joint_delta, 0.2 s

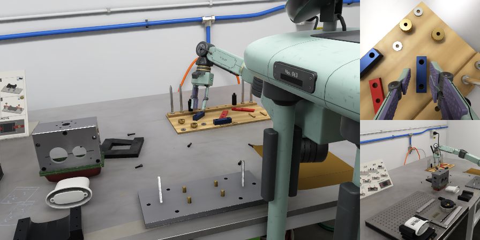R joints 18 102 -83 42 -67 110 -104, 842 100 68, -25 25 -93, 71 70 0, 34. Torso joints 613. Base. Camera -477 496 516, 91 -21 -35, -25 -97 -6

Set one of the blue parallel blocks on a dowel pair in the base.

R499501498505495494503500 B500500500
